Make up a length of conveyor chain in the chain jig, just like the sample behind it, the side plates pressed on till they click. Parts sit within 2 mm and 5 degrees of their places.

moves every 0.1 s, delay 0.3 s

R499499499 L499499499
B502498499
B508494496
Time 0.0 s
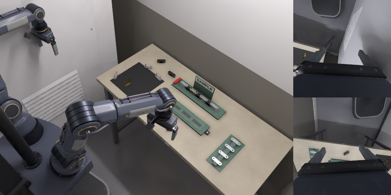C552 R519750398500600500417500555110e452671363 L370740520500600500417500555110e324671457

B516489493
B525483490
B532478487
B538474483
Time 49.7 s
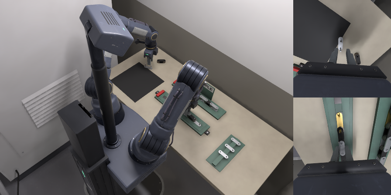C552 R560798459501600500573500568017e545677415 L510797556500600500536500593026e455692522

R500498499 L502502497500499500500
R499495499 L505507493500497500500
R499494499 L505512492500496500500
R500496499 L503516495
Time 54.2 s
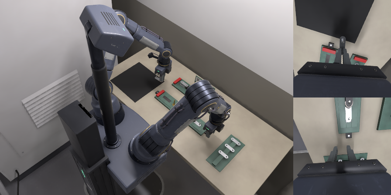C552 R589793416500600501573500569030e550674385 L529790507497600496560505580004e468685510

R513510479 L511513467499509501500
R505511492 L505527484499507500500
R500507498 L500527495499503500500
L499518499
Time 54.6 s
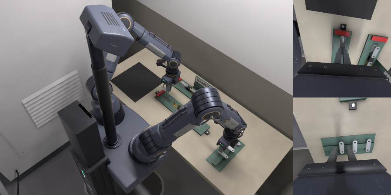C552 R600796400500600501573500569030e554676382 L536788488494600495570508571004e476686506

L499508500
R499499500
hold
hold
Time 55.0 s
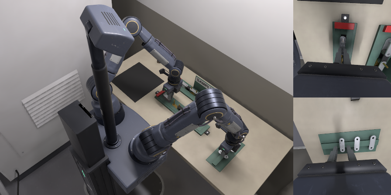C552 R602799398500600500573500569030e556678382 L538799483493600494574509566004e484691506

hold
hold
L498499500
R498499501 L497499500
L497500500
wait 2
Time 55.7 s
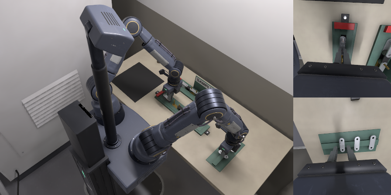C552 R602799398500600500573500569030e556678382 L538799483494600494574509566004e484690506

hold
R498507501 L499506501
R498515501e512508503 L499512501499501499500
R499513501 L500509501
R499506500 L501503500
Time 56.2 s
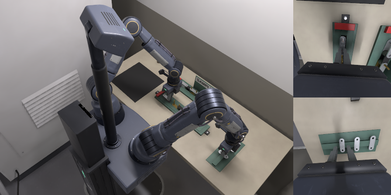C552 R602799398500600500573500569030e556678382 L537799483494600494574509566004e484690506

L502501500
L502500500
L501500500502500494500
L501500500503500489500
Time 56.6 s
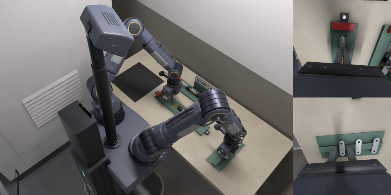C552 R601804398500600500573500569030e560680384 L538803484494600493575509566004e486693507

L500500500501500492500
L501500500500500497500
hold
R499499500500500500470 L501500500500500499518
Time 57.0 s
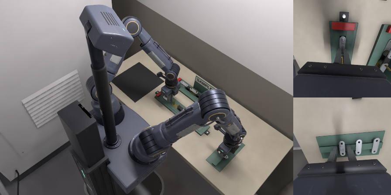C552 R601804398500600500573500569030e560680384 L538803484503600496575501566004e484690506

hold
hold
hold
hold
hold
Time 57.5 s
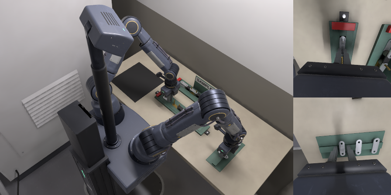C552 R601804398500600500573500569021e560680384 L538803484504600495575500566010e483690506

hold
hold
R494491508 L498477500500500500516
R488483518 L498457504500499500500
R478481533 L495464525501493500500
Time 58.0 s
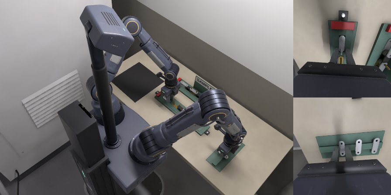C552 R601804398500600500573500569017e560680384 L538803484504600495575500566022e483690506

R471484545 L493483547501487501500
R469487550 L492496558500485501500
R468489552 L492501561500484501500
R468491550 L491503559501484501500
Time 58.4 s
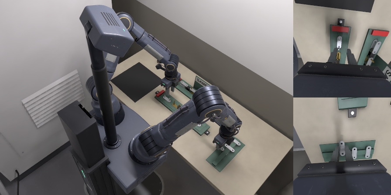C552 R593797412500600500573500568017e553676387 L537790494504600497568500573038e472685507

R468491550 L491503560501484501500
R471494545 L491503559501485501500
R476499538 L492504558501485501500
R485506524 L492503559501484501500
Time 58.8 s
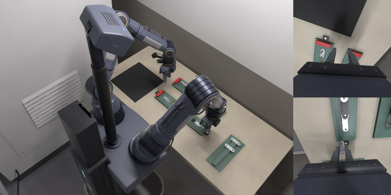C552 R581794432500600500573500569017e549674393 L534790517503600498551500586038e468687512

R493509509 L492503559501484501500
R498506501 L492503559501484501500
L492505557501485501500
R500500499 L493507551501486500500
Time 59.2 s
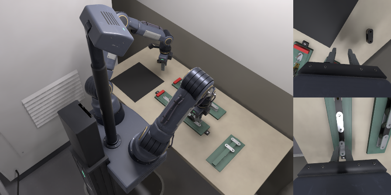C552 R573794446500600500573500569017e547674403 L531792544502600499529501596038e467692519

L494509541501488500500
L495511526501492501500
L498511509500496500500
L500507502
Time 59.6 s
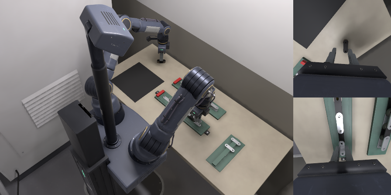C552 R573796446500600500573500569017e548675404 L528795568501600500507500600038e469701526

L500502499501500500500
hold
hold
hold
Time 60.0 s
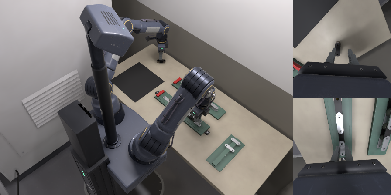C552 R573796446500600500573500569017e548675404 L527799573500600499501501600038e471707529

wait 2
L500498498
R500500499
L500499499
R500499499
hold
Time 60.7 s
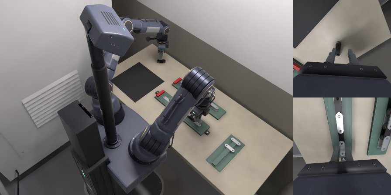C552 R573796446500600500573500569017e548675404 L527799573500600500502500600038e471706528

R499500499
R500503499
R500505499
R500506499
R499505499
hold
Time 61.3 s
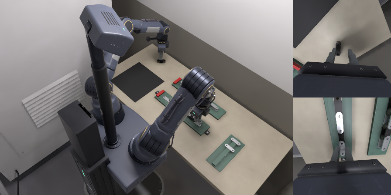C552 R573797446500600500573500569017e549676405 L527799573500600500502500600038e471706528

hold
hold
R500500499500500500510
R500500499500500500507
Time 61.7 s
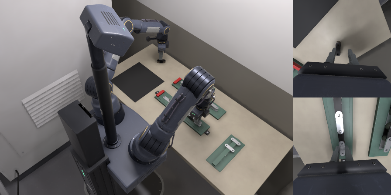C552 R573798446500600500573500569017e549676406 L527799573500600500502500600038e471706528

hold
R499499499
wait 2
R500498499 L501502495500499500500
R500496499 L503508488500498500500
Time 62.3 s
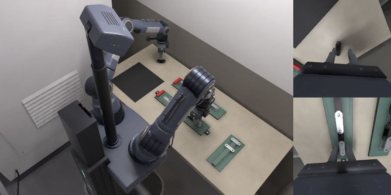C552 R573799446500600500573500568027e549676406 L527799573500600500502500600038e471706528

R500495499 L504511488500498500500
R500496499 L502512493
R499497499 L500511498
L499509499
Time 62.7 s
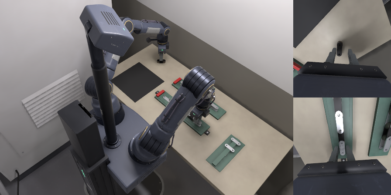C552 R573798446500600500573500569024e549676405 L528801570500600500500500600038e473707528

L499506499
R500500499
hold
L500499499
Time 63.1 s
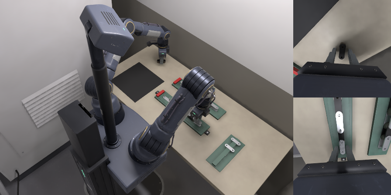C552 R573797445500600500573500569024e548675405 L529806569500600500499500600038e473708529

R499500499500500500484 L500499499500500500462
hold
hold
hold
hold
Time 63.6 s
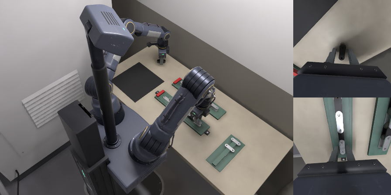C552 R573797445500600500573500569023e548675405 L529807569500600500499500600038e474709529

hold
hold
hold
R500501499
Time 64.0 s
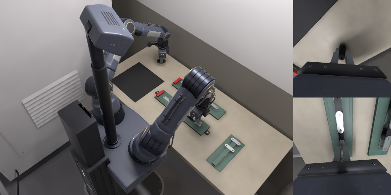C552 R573797445500600500573500569006e548675405 L529807569500600500499500600017e474709529

R500505499
R500510500
R499514499e509507509
R499516499e509508509
hold
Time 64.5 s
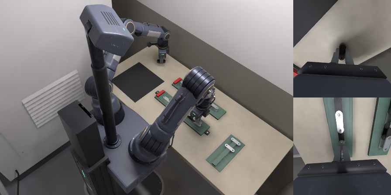C552 R573798445500600500573500569006e549676406 L529807569500600500499500600017e474709529

hold
hold
hold
R499503499 L501493500
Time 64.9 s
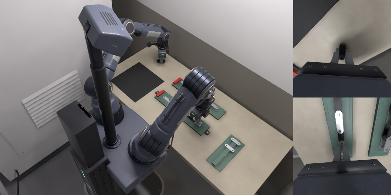C552 R573799446500600500573499568006e550676406 L528807569500600500499500600017e474709529

R501491496500500500524 L501487496
R513484485 L503480475500506500500
R526483471 L505476453500513500500e491472486
R534490463 L507479441500516500500
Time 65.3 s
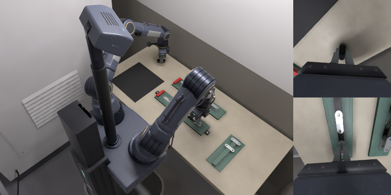C552 R573798446500600500573500569006e550677406 L529805569500600500499500600017e474709529

R536497463 L507487441500515500500
R537501463 L508490441500515500500
R537501462 L508489439500516500500
R536502462 L507489440500516500500
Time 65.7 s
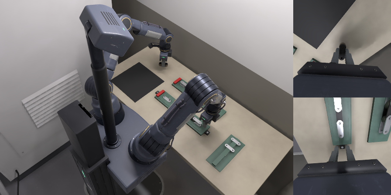C552 R587793431500600500573500569030e551675394 L532797546500600500520500598017e470696521

R535503463 L507489440499516500500
R531506468 L507490442499515500500
R526508473 L507490441500515501500
R515510484 L507490441500515501500
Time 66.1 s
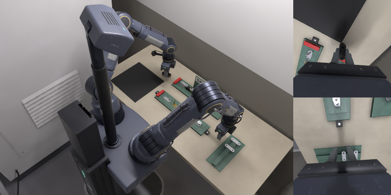C552 R601794417500600500573500568030e555677390 L535793523500600501541499591017e471689514

R505510494 L507490442499515500500
R500506499 L506494447499514499500
L505499454500512500500
L503505472500508500500
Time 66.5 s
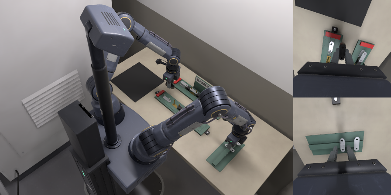C552 R611798407500600500573500569030e561681388 L538788497500600501561500579017e474685506

L501509489499504500500
L499507497
hold
hold
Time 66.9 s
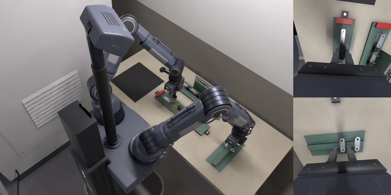C552 R611799407500600500573500569030e562682388 L541789480500600501573500569017e480684501

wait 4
R498499501 L498499501
L498499502
hold
hold
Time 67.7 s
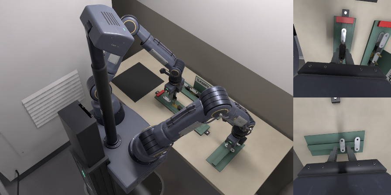C552 R611799407500600500573500569030e562682388 L541791480500600500573500569017e481685501

hold
L499502499501501499500
L500504499
L499506500
L499506500
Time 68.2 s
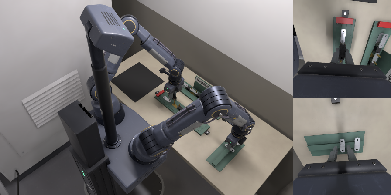C552 R611799407500600500573500569030e562682388 L540791480500600500573500569017e481685501

hold
hold
hold
L499504500
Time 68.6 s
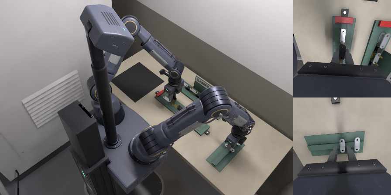C552 R611799407500600500573500569030e562682388 L541793480500600501573499568017e483686501

L499509500
L498509500
L498506500
L499503500
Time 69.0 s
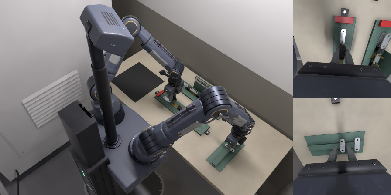C552 R611799407500600500573500569030e562682388 L541794480500600501573499568017e483686501

hold
hold
hold
R499507500 L498507500
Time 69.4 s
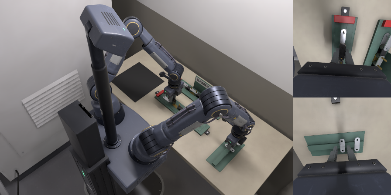C552 R611799407500600500573500569030e562682388 L541798480500600501573499568017e485687501

R499514501 L499514500
R500512501 L499512500
R499506500 L499507500
R498502500500500500500 L498503500
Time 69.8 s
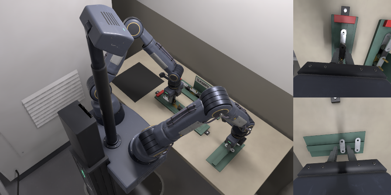C552 R611802407500600500573500568030e564683389 L541801480500600501573499568017e487689501

hold
R499499500
R499499500500500500470 L499500500500500500513
hold
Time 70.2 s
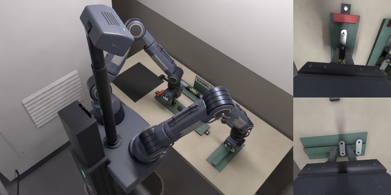C552 R611804407500600500573500569030e565684390 L541803480500600501573499568017e488690501

hold
hold
hold
hold
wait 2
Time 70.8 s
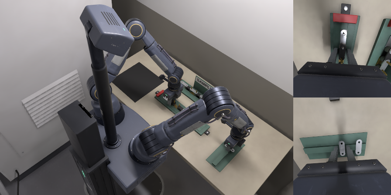C552 R611804407500600500573500569018e565684390 L541803480500600501573499568030e488690501

R493490506 L499477500
R485482514 L496457503500500500540
R472481527 L482461518
R462485537e481488507 L467477534
R459488541 L460490542
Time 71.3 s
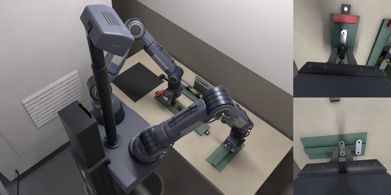C552 R610803408500600500573500568017e564683390 L541800480500600501573499568030e486688501

R459490541 L459495543
R459491541 L459497542
R459492541 L459497542
R459492541 L459498543
